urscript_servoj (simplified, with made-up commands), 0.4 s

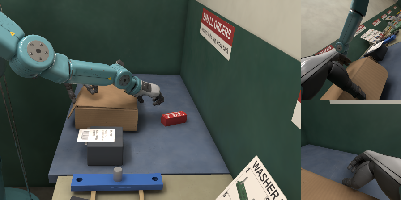R joints 48 6 -47 41 39 -23 45, 647 -52 67, 14 58 -80, 98 -19 3, 31, tips 15 23 124, 21 69 125, 4 69 125. L joints 7 16 -48 101 -4 -19 18, 405 -49 98, 42 -41 -81, -60 55 -58, 96, tips 14 11 123, 21 -100 125, 4 -101 125. Torso joints 378. Base. Camera 372 -1062 561, 24 87 -42, 97 -24 7
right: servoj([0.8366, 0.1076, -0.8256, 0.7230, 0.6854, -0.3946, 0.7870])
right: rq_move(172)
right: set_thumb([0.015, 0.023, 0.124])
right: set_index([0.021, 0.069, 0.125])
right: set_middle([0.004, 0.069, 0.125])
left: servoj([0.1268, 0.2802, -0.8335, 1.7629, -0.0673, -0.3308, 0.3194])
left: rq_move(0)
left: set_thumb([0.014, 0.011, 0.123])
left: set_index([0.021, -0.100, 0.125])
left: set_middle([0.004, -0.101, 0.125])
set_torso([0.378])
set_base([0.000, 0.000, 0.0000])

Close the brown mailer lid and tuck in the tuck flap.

right: servoj([0.8142, 0.1042, -0.8163, 0.7382, 0.6302, -0.3889, 0.8241])
right: rq_move(134)
right: set_thumb([0.014, 0.009, 0.124])
right: set_index([0.021, 0.068, 0.125])
left: servoj([0.1379, 0.2864, -0.8356, 1.7594, -0.0716, -0.3045, 0.3095])
left: rq_move(45)
left: set_thumb([0.000, -0.020, 0.125])
left: set_index([0.021, -0.101, 0.125])
set_base([0.000, 0.000, 0.0001])
